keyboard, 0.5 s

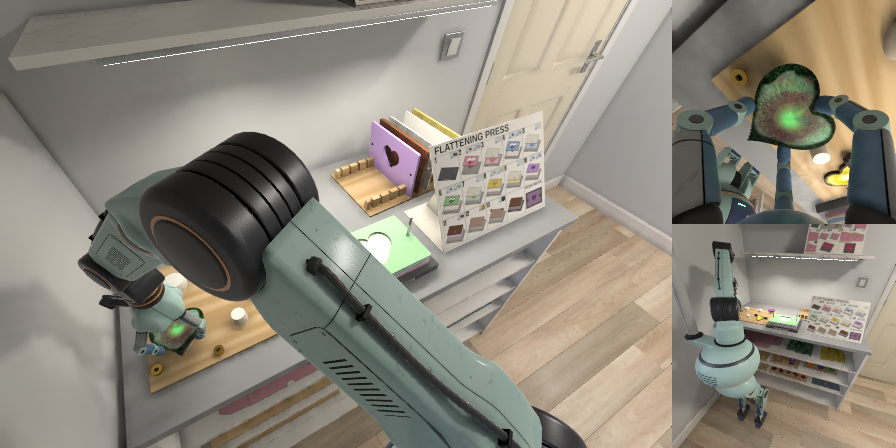R -332 634 293, -1 100 1, 55 0 83, 72, tips 0 -43 146, 39 23 146, -38 22 146. Base. Head -27 46. Camera 1561, 0 72 69, 100 0 0

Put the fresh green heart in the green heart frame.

> d70 r19 w19 x15
